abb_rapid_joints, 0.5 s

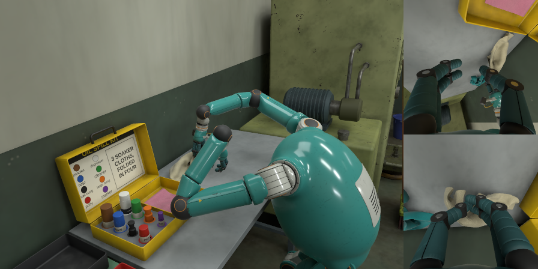R joints 132 49 -91 86 104 -78 -29, 576 -49 953, 15 6 -99, -5 100 5, 0, tips 0 -3 144, 12 -2 144, -12 4 147. L joints 82 50 -9 144 84 -115 -79, 397 111 1014, 44 -37 -82, 90 24 37, 32, tips 0 25 146, 12 -24 146, -12 -24 146. Torso joints 385. Base. Camera -245 1159 1643, 51 -78 -37, -85 -53 -6
T_ROB_R: MoveAbsJ [131.6,49.1,-90.7,86.1,104.0,-78.0,-28.9], vmax, fine, tool0;
T_ROB_R: g_MoveTo 0.0;
T_ROB_R: Set_thumb [0.0,-3.4,143.6];
T_ROB_R: Set_index [11.5,-1.7,143.9];
T_ROB_R: Set_middle [-11.5,4.3,147.0];
T_ROB_L: MoveAbsJ [82.4,49.7,-8.7,143.8,83.6,-114.9,-79.3], vmax, fine, tool0;
T_ROB_L: g_MoveTo 31.6;
T_ROB_L: Set_thumb [0.0,24.8,145.5];
T_ROB_L: Set_index [11.5,-24.2,146.4];
T_ROB_L: Set_middle [-11.5,-23.6,146.3];
Set_torso [384.8];
Set_base [0.0,0.0,0.0];

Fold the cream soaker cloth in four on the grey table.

T_ROB_R: MoveAbsJ [137.5,55.8,-88.4,93.7,104.9,-79.8,-25.9], vmax, fine, tool0;
T_ROB_R: Set_thumb [0.0,24.0,124.2];
T_ROB_R: Set_index [11.5,-19.8,132.8];
T_ROB_R: Set_middle [-11.5,-23.2,130.7];
T_ROB_L: MoveAbsJ [82.5,49.8,-8.6,143.8,83.7,-114.9,-79.3], vmax, fine, tool0;
T_ROB_L: g_MoveTo 31.3;
T_ROB_L: Set_thumb [0.0,24.1,145.5];
T_ROB_L: Set_index [11.5,-24.3,146.4];
T_ROB_L: Set_middle [-11.5,-23.0,146.0];
